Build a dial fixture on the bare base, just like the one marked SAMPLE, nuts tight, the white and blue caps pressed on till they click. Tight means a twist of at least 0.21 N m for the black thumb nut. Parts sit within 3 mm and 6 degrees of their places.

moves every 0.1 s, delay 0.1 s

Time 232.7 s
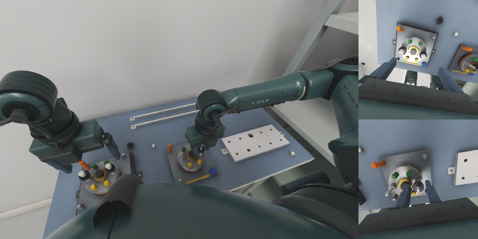C547 R519616316500600499589500545037e593545320 L443590293500600500595500530107e376537260

R500500500500446500500
R500500500500446500500
R500500500500458500500
R500500500500478500500
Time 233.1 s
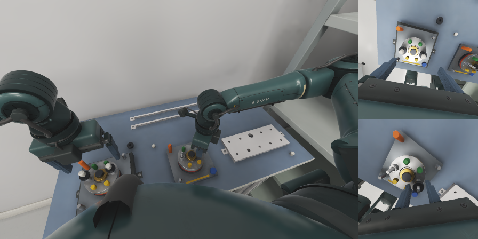C547 R519616316500600499532501595037e593544320 L443590293500600500595500530107e376537260

hold
hold
R500500500500501500463
hold
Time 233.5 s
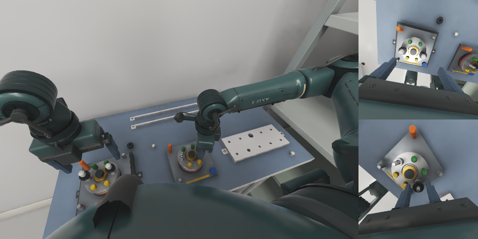C547 R519616316500600499513501599037e593543320 L443590293500600500595500530107e376537260

hold
hold
hold
hold
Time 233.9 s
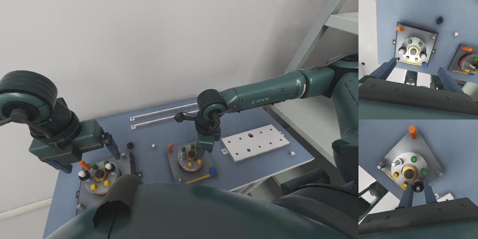C547 R519616316500600499513501599026e593543320 L443590293500600500595500530107e376537260

R500500500500512500500
R500500500500532500500e499500500
R500500500500547500500
R500500500500553500500
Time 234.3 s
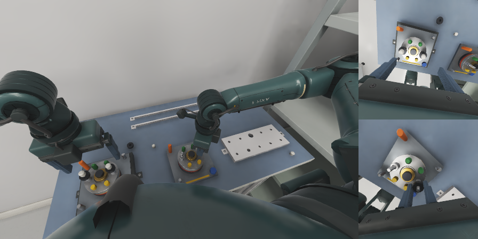C547 R519616316500600499542501591026e593544320 L443590293500600500595500530107e376537260

R500500500500554500500
R500500500500554500500
R500500500500554500500e499501500
R500500500500554500500
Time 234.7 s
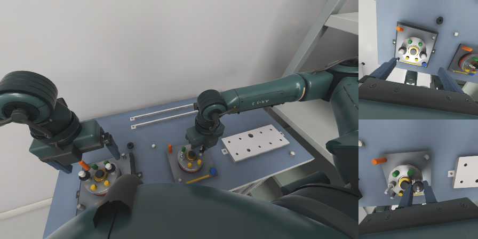C547 R519616316500600499593500536026e593546320 L443590293500600500595500530107e376537260

R500500500500554500500
R500500500500554500500
R500500500500554500500
R500500500500553500500
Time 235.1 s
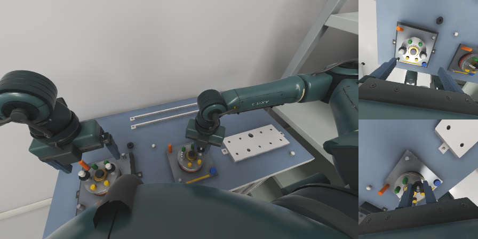C547 R519616316500600500592500460026e593547320 L443590293500600500595500530107e376537260

R500500500499554500500
R500500500499554500500e501503499
R500500500500553500500
R500500500500554500500
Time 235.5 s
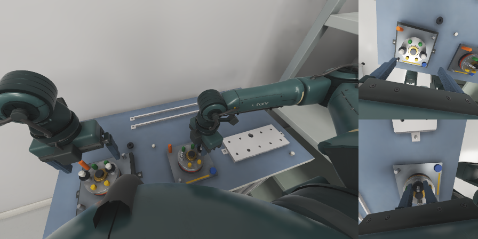C547 R519616316500600499538499407026e594550319 L443590293500600500595500530107e376537260

R500500500500554500500
R500500500500554500500e500504499
R500500500500555500500
R500500500500555500500
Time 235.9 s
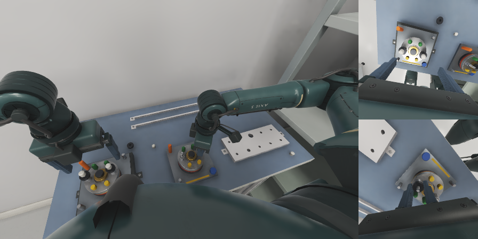C547 R519616316500600500462500407026e594552318 L443590293500600500595500530107e376537260

R500500500500554500500e501504499
R500500500500554500500
R500500500499554500500
R500500500499554500500
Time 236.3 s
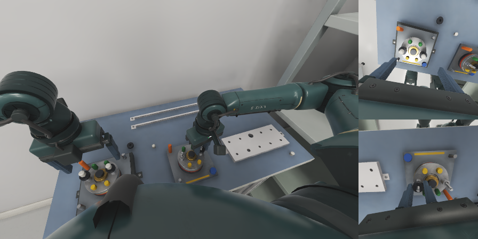C547 R519616316500600500408500461026e594553318 L443590293500600500595500530107e376537260

R500500500500554500500e500504499
R500500500500554500500
R500500500500554500500
R500500500500554500500
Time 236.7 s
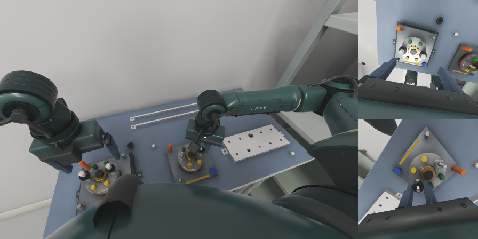C547 R519616316500600499404501528026e594556317 L443590293500600500595500530107e376537260

R500500500500554500500e500503499
R500500500500554500500
R500500500500542500500
R500500500500522500500
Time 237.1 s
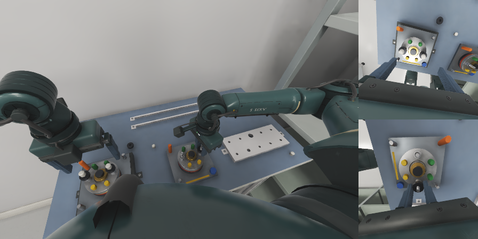C547 R519616316500600499458501591026e594558317 L443590293500600500595500530107e376537260

R500500500500506500500
hold
hold
R500500500500500500515
R500500500500500500511
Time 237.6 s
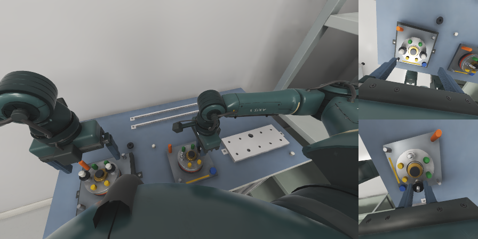C547 R519616316500600499468501595026e594558316 L443590293500600500595500530107e376537260

hold
hold
R500500500500488500500
R500500500500468500500
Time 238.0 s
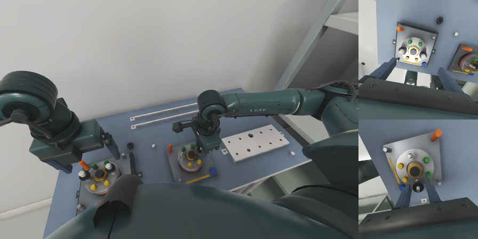C547 R519616316500600499468501595037e594558316 L443590293500600500595500530107e376537260

R500500500500452500500
R500500500500447500500e501493502
R500500500500446500500
R500500500500446500500
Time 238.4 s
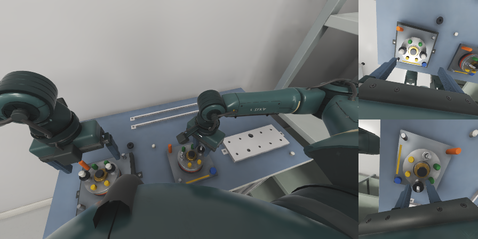C547 R519616316500600499421501562037e594557317 L443590293500600500595500530107e376537260

R500500500500446500500
R500500500500446500500e501493502
R500500500500446500500
R500500500500446500500
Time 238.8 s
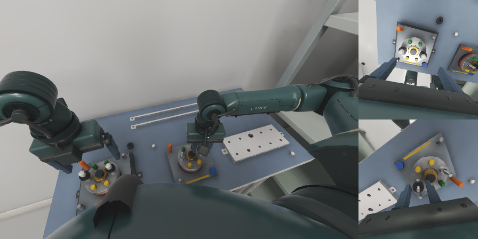C547 R519616316500600499400500498037e594555318 L443590293500600500595500530107e376537260

R500500500500447500500
R500500500500447500500e500493502
R500500500500447501500
R500500500500446501500
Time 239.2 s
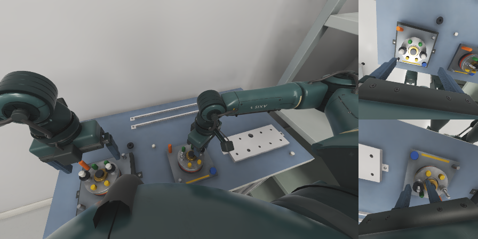C547 R519616316501600499437500422037e594552318 L443590293500600500595500530107e376537260

R500500500500446500500
R500500499500446500500
R500500500500446500500e499493502
R500499500500446500500
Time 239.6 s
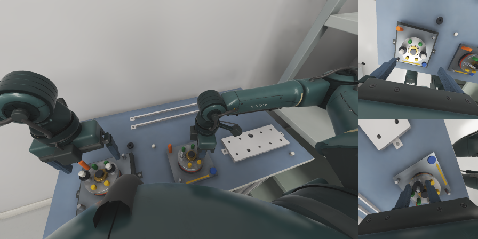C547 R519616316500600499509499400037e594551319 L443590293500600500595500530107e376537260

R500499500500446500500
R500500500500446500500
R500501500500446500500
R500500500500446500500e498493502
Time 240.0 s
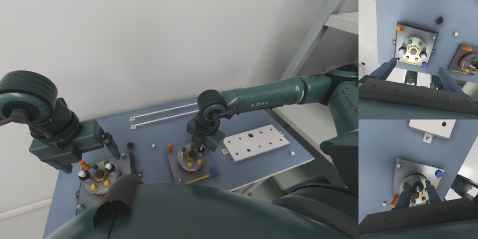C547 R519616316500600499577499436037e594548319 L443590293500600500595500530107e376537260

R500500500500446500500
R500500500500446500500
R500500500500446500500
R500500500500446500500
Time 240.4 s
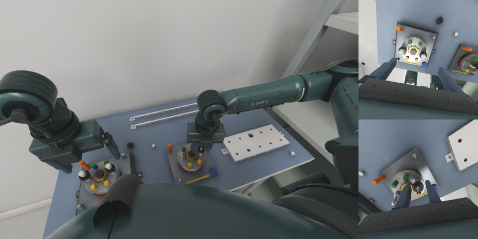C547 R519616316500600499600500508037e593546320 L443590293500600500595500530107e376537260

R500500500500446500500e500494501
R500500500500446500500
R500500500500446500500
R500500500500446500500
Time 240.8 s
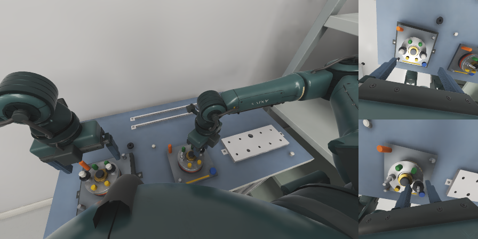C547 R519617316500600499565500576037e593545320 L443590293500600500595500530107e376537260

R500500500500457500500
R500500500500478500500
R500500500500494500500
hold
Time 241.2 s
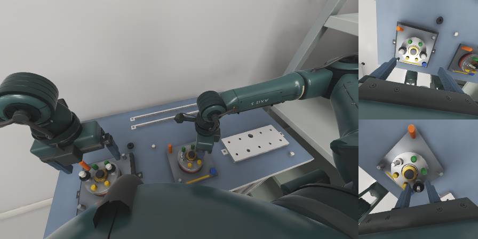C547 R519617316500600499513501599037e592544320 L443590293500600500595500530107e376537260

R500500500500500500463
hold
hold
hold
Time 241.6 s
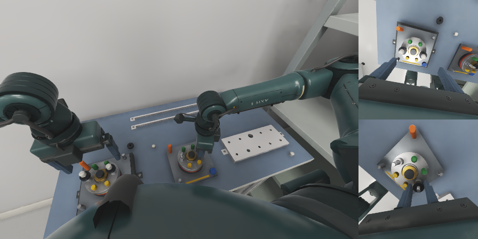C547 R519617316500600499513501599027e592544320 L443590293500600500595500530107e376537260

hold
hold
R500500500500512500500e499496501
R500500500500533500500
R500500500500548500500
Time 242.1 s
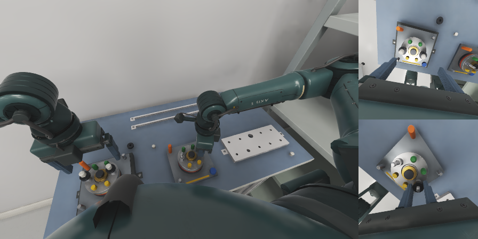C547 R519616316500600499519501598026e592543321 L443590293500600500595500530107e376537260

R500500500500554500500
R500500500500554500500
R500500500500555500500
R500500500500555500500
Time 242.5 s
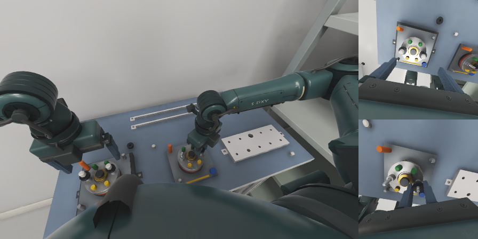C547 R519616316500600499579500561026e593545320 L443590293500600500595500530107e376537260

R500500500500554500500e502503499
R500500500500554500500
R500500500500554500500
R500500500500554500500
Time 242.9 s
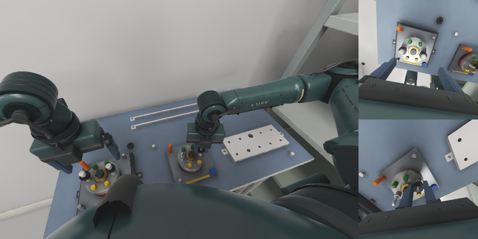C547 R519616316500600499599500487026e593547320 L443590293500600500595500530107e376537260

R500500500500554500500e500501500
R500500500500555500500
R500500500500555500500
R500500500500554500500
